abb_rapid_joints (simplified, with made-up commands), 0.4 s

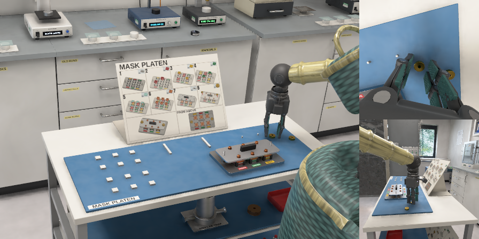R joints 124 50 45 98 -71 -71 -109, 770 -365 39, 1 0 -100, -57 -82 -1, 35. Torso joints 573. Camera -551 823 963, 77 -45 -46, -48 -88 6
MoveAbsJ [123.9,50.3,45.2,97.8,-70.8,-70.6,-109.1], v10, fine, tool0;
g_MoveTo 35.0;
Set_torso [572.7];

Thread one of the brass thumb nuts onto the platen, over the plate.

MoveAbsJ [123.1,50.3,45.2,97.8,-71.3,-69.9,-109.0], v30, fine, tool0;
